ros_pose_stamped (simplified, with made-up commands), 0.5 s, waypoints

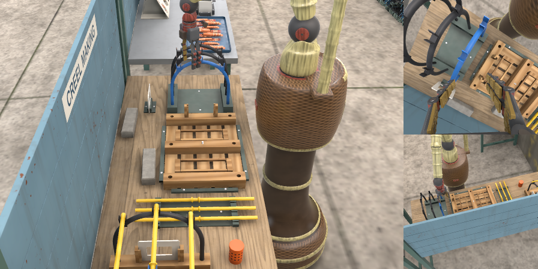R 501 -167 309, -1 -1 -100, -54 84 0, 82. Base. Camera 532 1703 1324, -4 -79 -61, -100 4 1
pose: {position: {x: 0.5011, y: -0.1669, z: 0.3088}, orientation: {x: 0.280, y: -0.960, z: 0.002, w: 0.007}}
gripper: {position: 0.0819}
base: {forward: 0.0000, left: 0.0000, turn_left: 0.000}

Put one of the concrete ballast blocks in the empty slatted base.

pose: {position: {x: 0.5440, y: -0.0845, z: 0.2382}, orientation: {x: 0.457, y: -0.890, z: -0.001, w: 0.004}}
